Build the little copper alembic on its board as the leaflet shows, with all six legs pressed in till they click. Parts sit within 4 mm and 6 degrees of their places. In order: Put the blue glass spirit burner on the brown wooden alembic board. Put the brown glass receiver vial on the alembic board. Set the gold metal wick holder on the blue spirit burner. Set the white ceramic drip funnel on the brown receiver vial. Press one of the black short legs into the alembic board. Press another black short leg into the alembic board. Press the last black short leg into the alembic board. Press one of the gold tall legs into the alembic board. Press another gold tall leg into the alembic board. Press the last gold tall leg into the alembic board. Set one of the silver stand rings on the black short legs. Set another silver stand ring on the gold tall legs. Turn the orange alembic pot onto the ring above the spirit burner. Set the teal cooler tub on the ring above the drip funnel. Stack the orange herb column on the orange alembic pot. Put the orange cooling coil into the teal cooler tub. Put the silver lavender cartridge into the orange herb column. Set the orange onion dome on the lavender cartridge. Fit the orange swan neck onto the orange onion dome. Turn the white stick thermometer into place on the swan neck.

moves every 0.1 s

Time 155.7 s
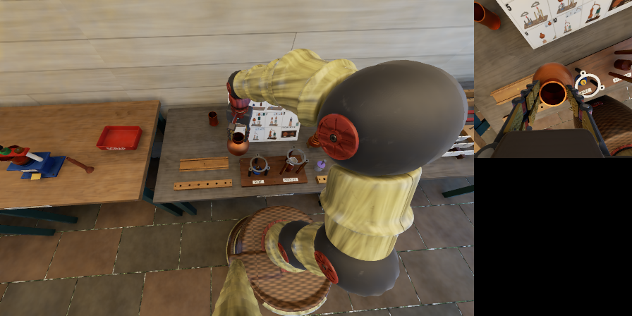C562 R507657358499600501596501473053e539533273

R548486467499482499500
R547489468499482499500
R542498472500484499500
R533508477500487499500
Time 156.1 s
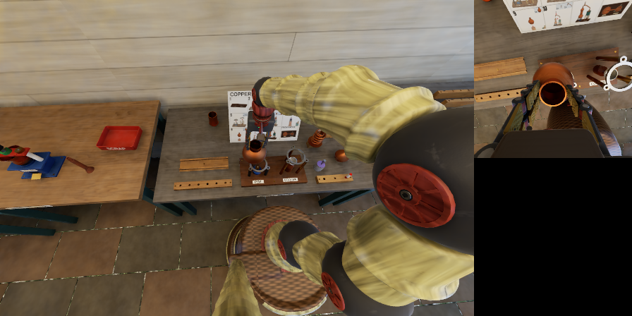C562 R525654345499600501600501497053e546530257

R521515486499492499500
R510515494499495499500
R503510499
hold
